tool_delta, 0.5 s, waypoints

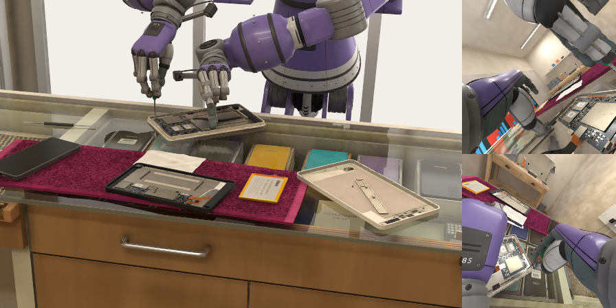R -142 474 1432, -2 99 -12, -45 -11 -89, 0, tips 12 38 124, 23 51 124, 6 55 125, -10 43 56. L -28 492 1352, 10 64 -76, 5 76 65, 47, tips 15 -5 122, 15 -90 124, 7 -44 74, -10 -40 66. Camera 538, 1 39 92, 100 -2 0

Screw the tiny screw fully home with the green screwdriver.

R500501502498495548500t506513496i499497499m500491496r500500500 L501501501500500500499t499499499i500500500m500500500r500500500
